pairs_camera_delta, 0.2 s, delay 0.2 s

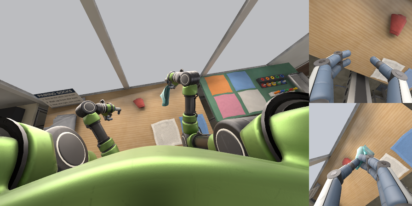R 114 -131 747, -4 16 99, 79 61 -7, 0, tips 0 -9 146, 12 3 147, -12 5 148. L -291 89 749, 0 41 91, 84 -49 22, 45, tips 0 32 145, 12 -31 146, -12 -31 146. Base. Head -5 66. Camera 1821, 0 -41 -91

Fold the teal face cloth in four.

R: position x=+0 y=+0 z=+0 thumb thumb_x=+0 thumb_y=+19 thumb_z=-10 index index_x=+0 index_y=-13 index_z=-6 middle middle_x=+0 middle_y=-16 middle_z=-7 | L: position x=+0 y=+0 z=+0 grip=+1 thumb thumb_x=+0 thumb_y=+0 thumb_z=+0 index index_x=+0 index_y=+0 index_z=+0 middle middle_x=+0 middle_y=+0 middle_z=+0 | base forward=+0 left=+0 turn_left=+0.0 | head pan=+0.1 tilt=+0.0
